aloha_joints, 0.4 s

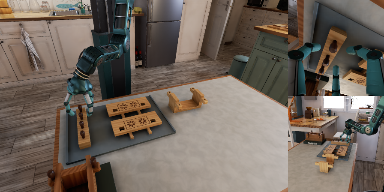R joints 56 15 88 -29 -72 -115, 311 -407 62, 20 -10 -97, 43 91 0, 69, tips 0 -52 152, 33 19 149, -34 20 149. Torso joints 729. Base. Camera 899 -566 534, -62 53 -57, 64 77 2
[0.983, 0.262, 1.533, -0.504, -1.264, -2.010, 0.47, 0.000, -0.052, 0.152, 0.033, 0.019, 0.149, -0.034, 0.020, 0.149, 0.729, 0.000, 0.000, 0.000]

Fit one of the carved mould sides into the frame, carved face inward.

[0.984, 0.271, 1.589, -0.494, -1.321, -2.044, 0.49, 0.000, -0.044, 0.152, 0.038, 0.022, 0.152, -0.038, 0.022, 0.153, 0.729, 0.000, 0.000, 0.000]
